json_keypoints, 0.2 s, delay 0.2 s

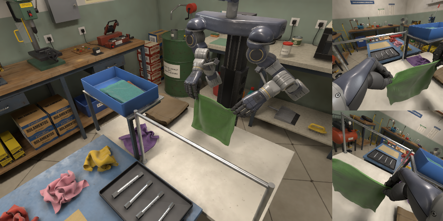R 403 63 276, 12 25 -96, 99 6 14, 0, tips 16 41 124, 22 51 126, 5 49 125, -13 47 122, -28 49 110. L 391 284 287, 12 -57 -81, -99 0 -15, 0, tips 15 -41 125, 22 -50 126, 4 -49 126, -12 -47 122, -28 -49 109. Base. Camera 1137 610 845, -55 -59 -58, -71 70 -5
{"right": {"points": [388.4, 33.1, 391.2, 392.8, 62.8, 274.6, 412.5, 64.1, 277.4], "thumb": [15.7, 40.6, 124.3], "index": [22.4, 51.2, 126.0], "middle": [4.8, 48.8, 125.4], "ring": [-12.7, 46.8, 121.9], "little": [-27.9, 49.4, 109.7]}, "left": {"points": [376.5, 352.4, 384.5, 381.5, 284.4, 285.3, 401.3, 284.5, 288.2], "thumb": [14.6, -41.4, 124.6], "index": [22.1, -50.4, 125.7], "middle": [3.7, -49.4, 126.1], "ring": [-12.4, -47.0, 121.7], "little": [-27.5, -48.6, 108.8]}, "base": [0.0, 0.0, 0.000]}

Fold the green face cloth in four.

{"right": {"points": [385.6, 37.4, 398.2, 390.7, 62.5, 280.6, 410.5, 63.7, 283.4], "thumb": [20.8, 80.1, 101.1], "index": [17.6, 25.6, 112.9], "middle": [4.9, 37.6, 118.5], "ring": [-12.7, 46.7, 121.9], "little": [-27.9, 49.3, 109.7]}, "left": {"points": [370.2, 355.7, 376.0, 378.4, 285.8, 278.3, 398.2, 287.0, 281.1], "thumb": [20.7, -81.4, 101.1], "index": [18.6, -26.6, 114.1], "middle": [5.2, -36.3, 118.8], "little": [-27.1, -49.4, 109.7]}}
